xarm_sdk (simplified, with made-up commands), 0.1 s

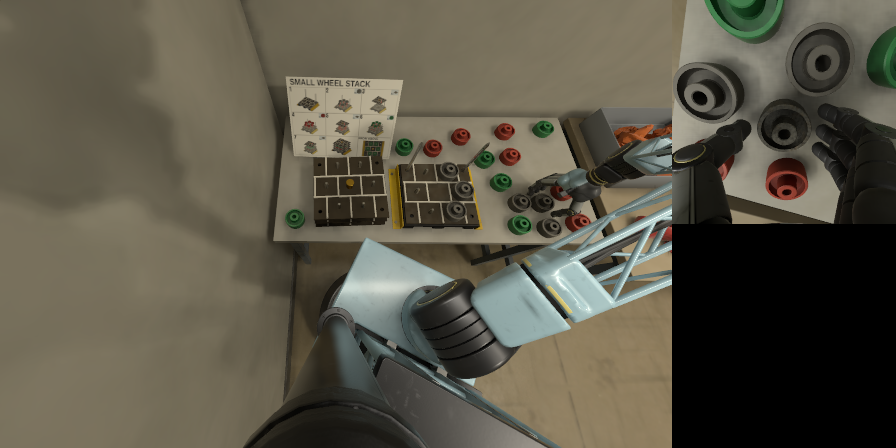R 711 -345 39, 1 1 -100, 65 76 1, 88, tips 0 -57 175, 30 53 178, 0 55 178, -30 54 178. Base. Camera -12 226 868, 29 15 -94, 45 -89 0
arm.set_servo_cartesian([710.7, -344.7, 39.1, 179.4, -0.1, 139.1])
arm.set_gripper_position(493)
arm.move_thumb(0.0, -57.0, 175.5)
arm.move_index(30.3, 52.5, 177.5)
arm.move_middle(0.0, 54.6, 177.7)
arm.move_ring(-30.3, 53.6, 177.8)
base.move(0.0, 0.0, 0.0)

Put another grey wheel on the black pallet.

arm.set_servo_cartesian([710.4, -343.8, 32.5, 179.3, 0.2, 139.1])
arm.set_gripper_position(398)
arm.move_thumb(0.0, -50.1, 175.4)
arm.move_index(30.3, 41.0, 177.5)
arm.move_middle(0.0, 43.1, 177.7)
arm.move_ring(-30.3, 42.1, 177.8)
base.move(-0.1, 0.0, 0.0)
